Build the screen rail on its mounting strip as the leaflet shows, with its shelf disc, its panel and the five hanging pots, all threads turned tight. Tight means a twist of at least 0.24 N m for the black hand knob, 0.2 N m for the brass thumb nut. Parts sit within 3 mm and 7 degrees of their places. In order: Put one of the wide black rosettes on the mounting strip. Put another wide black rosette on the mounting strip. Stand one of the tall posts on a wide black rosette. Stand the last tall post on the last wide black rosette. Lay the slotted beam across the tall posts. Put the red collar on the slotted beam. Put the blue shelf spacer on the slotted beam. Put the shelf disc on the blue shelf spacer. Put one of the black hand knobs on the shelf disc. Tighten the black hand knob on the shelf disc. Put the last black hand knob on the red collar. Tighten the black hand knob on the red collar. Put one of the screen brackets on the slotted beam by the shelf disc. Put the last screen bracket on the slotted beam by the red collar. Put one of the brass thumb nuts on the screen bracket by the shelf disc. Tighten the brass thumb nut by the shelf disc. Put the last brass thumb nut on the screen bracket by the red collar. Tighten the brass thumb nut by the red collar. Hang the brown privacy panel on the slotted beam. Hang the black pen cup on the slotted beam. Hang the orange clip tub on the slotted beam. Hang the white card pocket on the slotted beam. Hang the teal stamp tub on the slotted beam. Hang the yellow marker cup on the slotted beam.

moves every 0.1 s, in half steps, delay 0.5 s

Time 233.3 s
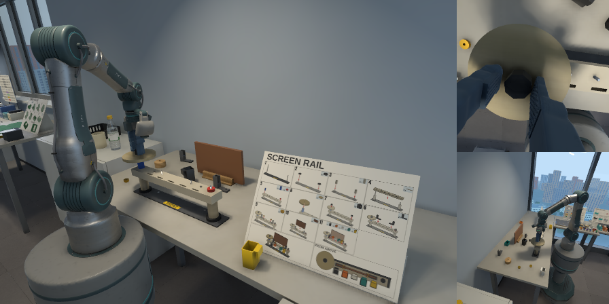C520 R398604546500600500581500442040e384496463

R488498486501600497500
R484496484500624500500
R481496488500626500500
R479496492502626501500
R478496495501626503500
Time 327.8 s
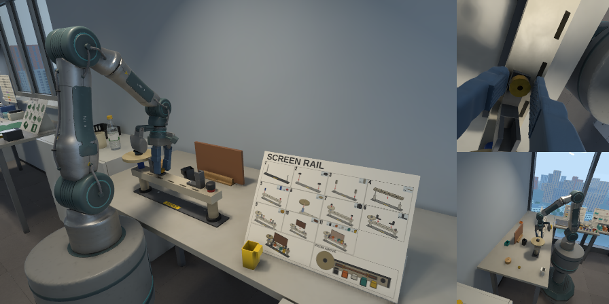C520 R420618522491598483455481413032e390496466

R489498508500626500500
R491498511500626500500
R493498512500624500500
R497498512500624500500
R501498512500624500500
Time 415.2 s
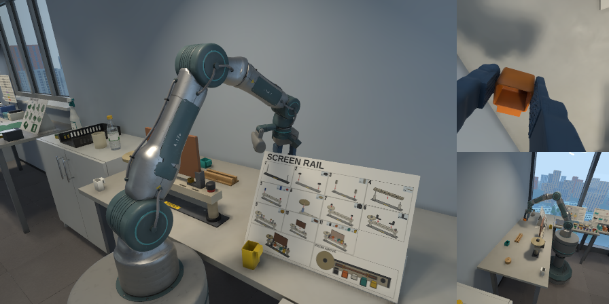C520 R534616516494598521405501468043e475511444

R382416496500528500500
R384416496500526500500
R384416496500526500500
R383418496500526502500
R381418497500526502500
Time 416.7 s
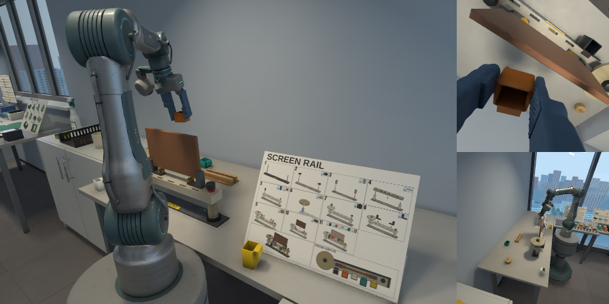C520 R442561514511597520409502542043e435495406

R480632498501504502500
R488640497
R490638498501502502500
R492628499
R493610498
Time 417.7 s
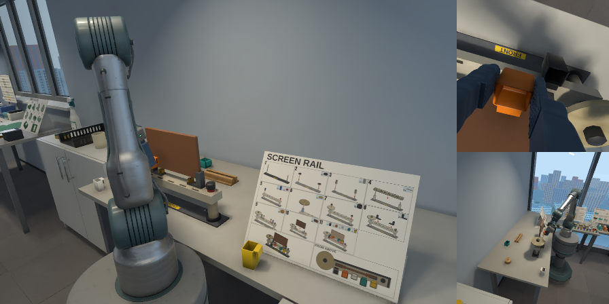C520 R409607513516597520423500563043e428497423

hold
R499496498
hold
R500496497
hold
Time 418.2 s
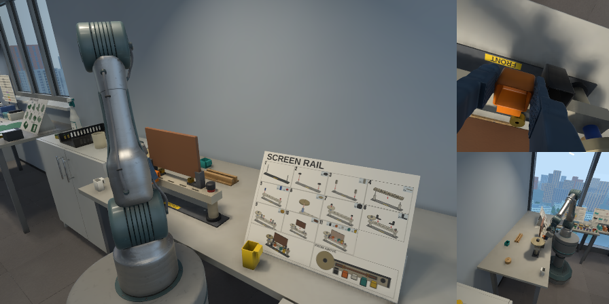C520 R409618513516597520423500563043e426498429

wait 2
R503498500
R505500503
R509504508
R511506509498500501500
R509508508
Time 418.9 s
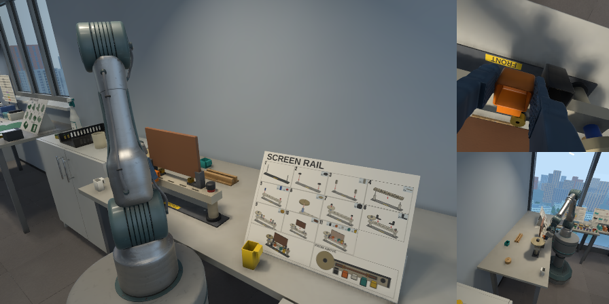C520 R409618513516597520423500564043e426498429

R505508503
R501510502
R501512502
R501510502
R501506502
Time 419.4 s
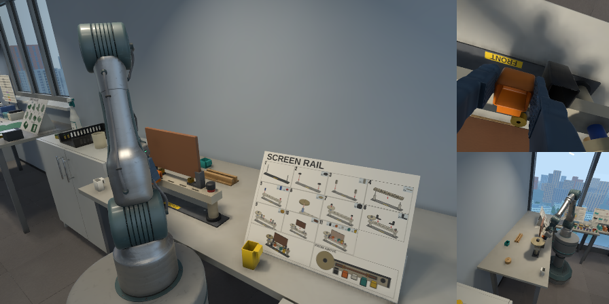C520 R411620515516597519423500564043e426499432

hold
hold
hold
R501504502
R501508502
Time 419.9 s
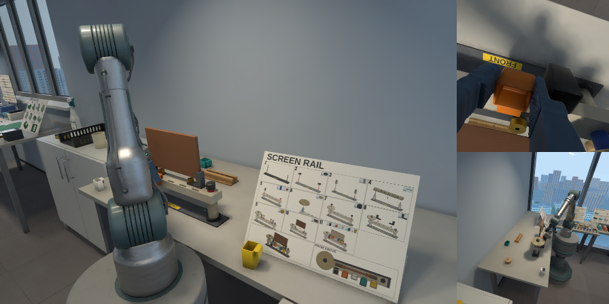C520 R411622515516597519423500564043e425499434

R500512500
R500512500501500502510
R500510500501500502509
hold
hold
R499494498
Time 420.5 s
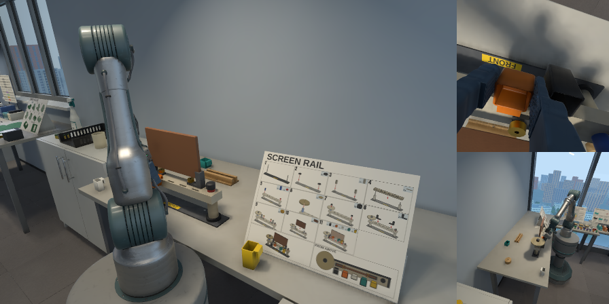C520 R411623515516597519423500564043e425499434

R497480497
R496464498
R497442497
R499426498
R499414498
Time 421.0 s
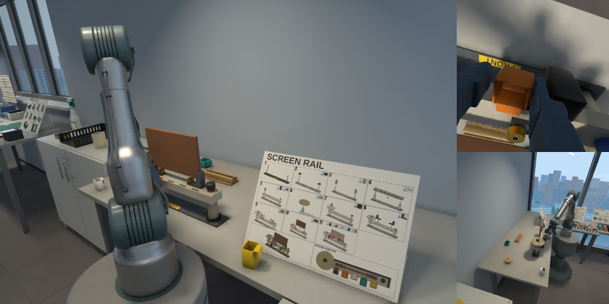C520 R411625516515597519423500564052e425500435

R500416497
R499432498
R500454500
R500478500
R500492497
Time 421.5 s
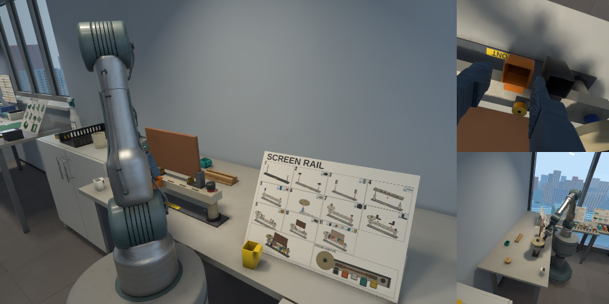C520 R410613516515597519423499564052e427498429

hold
hold
hold
hold
hold
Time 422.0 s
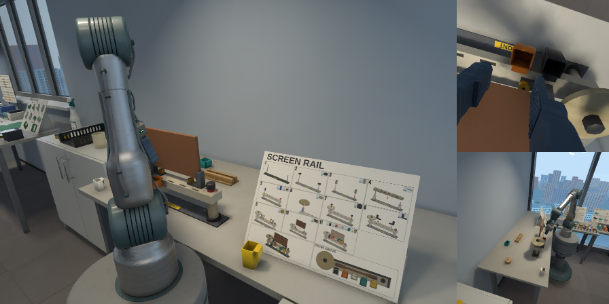C520 R410600516515597519423500564052e429496422

R502500496
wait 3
B499502500
B497508500
B493517500
B490527500
B486536500
B483545500
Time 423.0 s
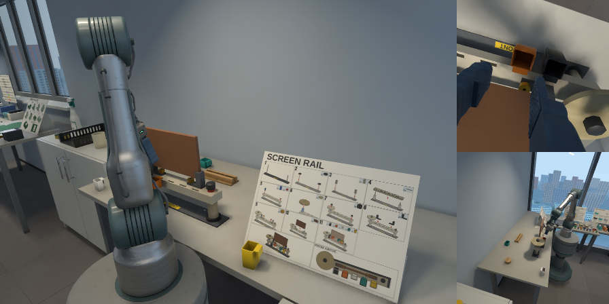C520 R410601516515597519423500564052e429496422

B480552499
B478557499
B477561500
B475565500
B474567500
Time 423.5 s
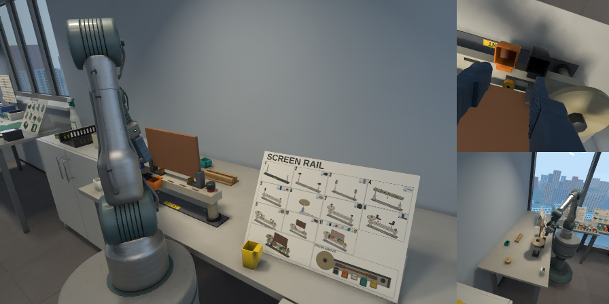C520 R401600521515597519423499564052e420496428

B474568499
B475567500
B476564500
B477560500
B478556499
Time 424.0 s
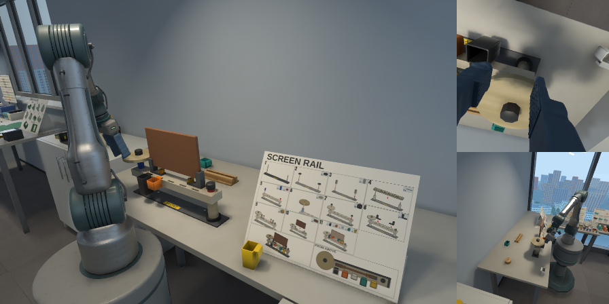C520 R375601539515597519423499564052e393496445

B481550499
B484542500
B487533500
B490525500
B494516500
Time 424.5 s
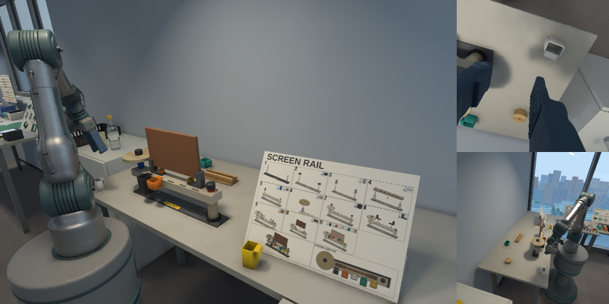C520 R345601558516597519423500564052e363496465

hold
hold
hold
hold
hold
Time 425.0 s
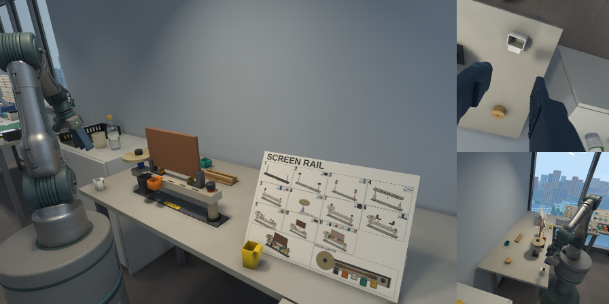C520 R326601570516597519423500564052e345496476

hold
hold
R502512490500502500500
R504530483498502501503
R508558469495504504500
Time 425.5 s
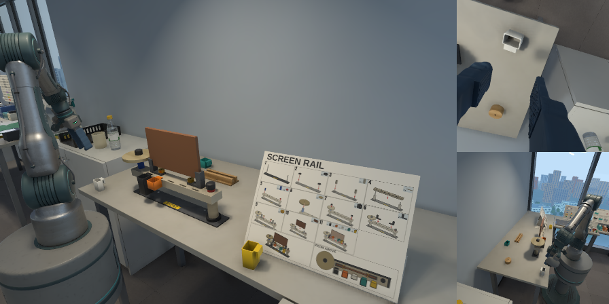C520 R325600571515597519423500564052e343496478

R510580460494508505500
R511592458495508504500
R510588464496508504500
R508564473
R505538485
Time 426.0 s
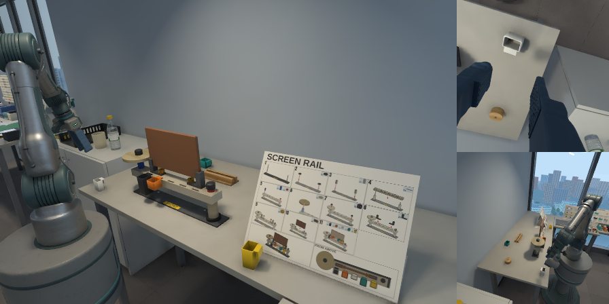C520 R325604570515597519424500565052e343496478

R501514493
hold
R499498499
hold
hold
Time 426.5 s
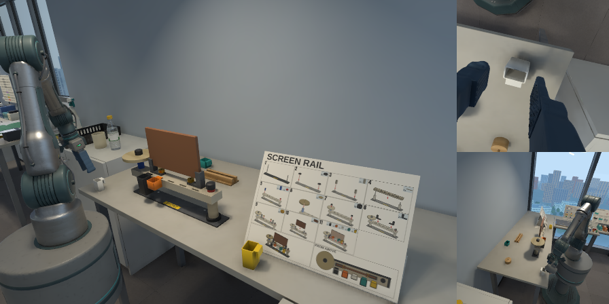C520 R328625561513598513428500569055e341498485

hold
R501506499
R503518500
R506536503
R507546504
R507550504500498500500
R507546504
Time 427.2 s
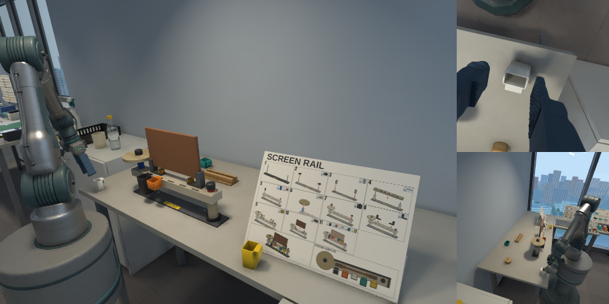C520 R328627561513598513428500569055e341498486

R506536500
R506524497
R504512496
R503504497
R503500497
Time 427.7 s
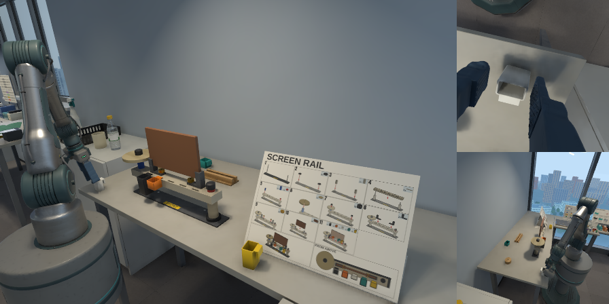C520 R330639562513598513427500569055e339501496

hold
hold
R499498499500500500484
hold
hold
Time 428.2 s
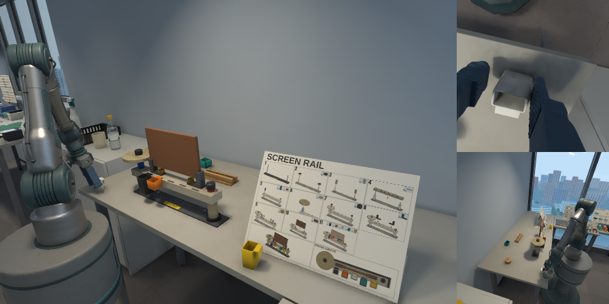C520 R331643562513598513427500569055e338503499

hold
hold
hold
R500490497
R502480493
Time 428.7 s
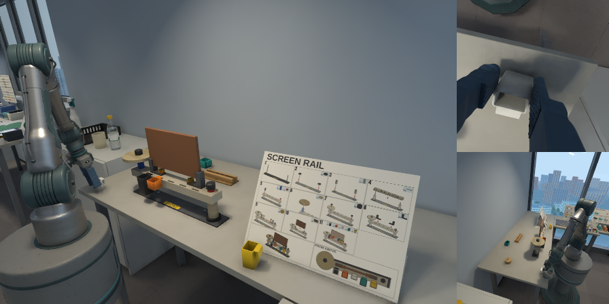C520 R331643562512598513427500569043e338503499

R513466476
R527456455499500501500
R546448429496500504500
R557446409494498506500
R567444400491498508500
R574444397488498508500
R578444402487498507500
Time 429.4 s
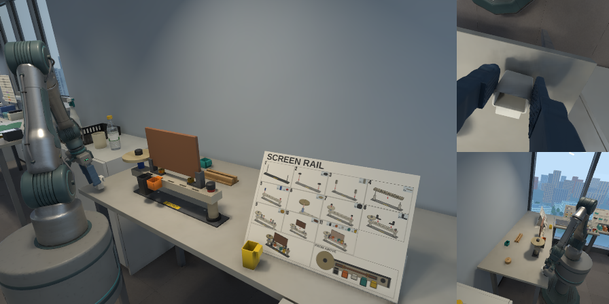C520 R333638558512598513427500569043e341500491

R583446407488498505500
R590446415490498504500
R596444421
R603444429
R610446436500498494500
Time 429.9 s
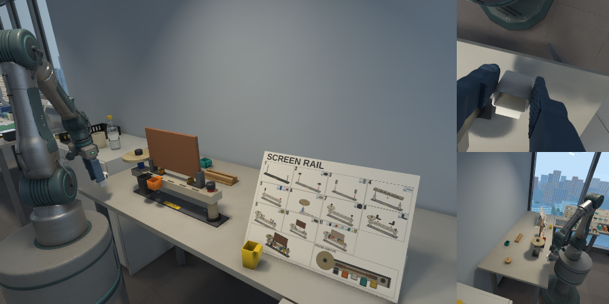C520 R349625536505600508426499567043e349495466

R616452447505498490500
R622460453506498489500
R627474460508498488500
R631490465508498488500
R627508469506500489500
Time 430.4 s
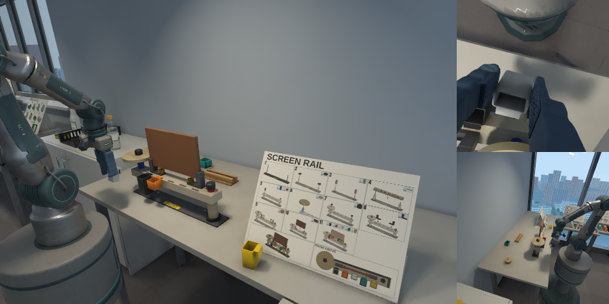C520 R373611516501600504425498566043e341497440

R620526473505500490500
R594548480
R562562486500500494500
R530552492
R512532495
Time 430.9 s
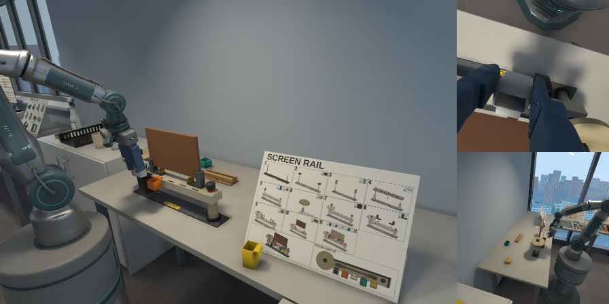C520 R405605505508599512424498564043e330498447

R502514499
R500504500
hold
hold
hold
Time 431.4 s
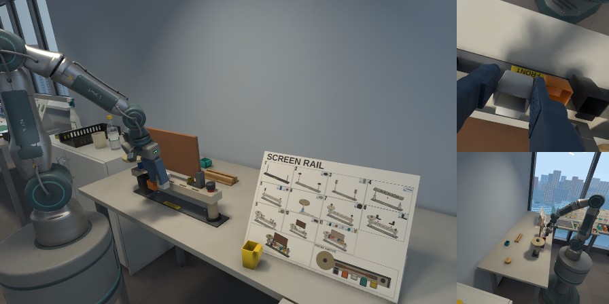C520 R422617501511598514423500564043e346495460

hold
hold
R498498501
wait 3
R500500503
R502500506498498501500
R506502510
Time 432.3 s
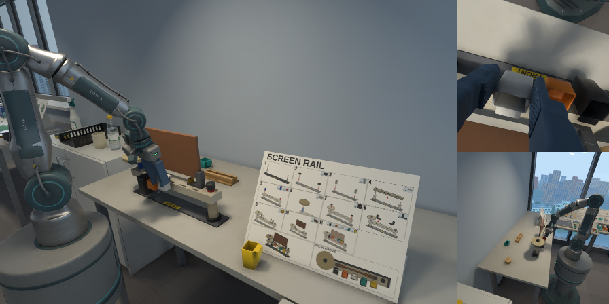C520 R422618502512598514424500564043e348495461

R509504511496498501500
R506508508
R502508506
R500510503
R501510502
R501510502
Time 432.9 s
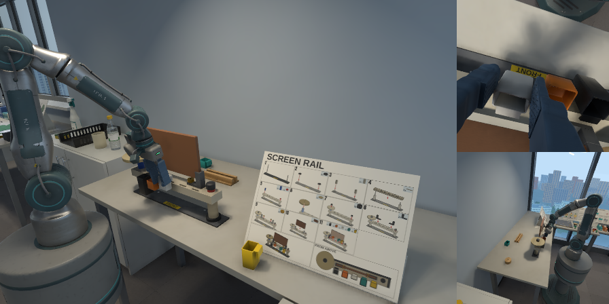C520 R424619504511599512423501564043e351495463

R500510503
hold
hold
hold
R500502503
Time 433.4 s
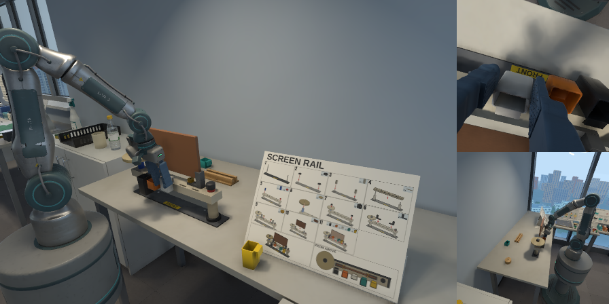C520 R424621504511599511423501564043e353495464

R498506501
R498510501
R497512500500500500510
R497508500500500500509
R496500501
R496480501
R496458501
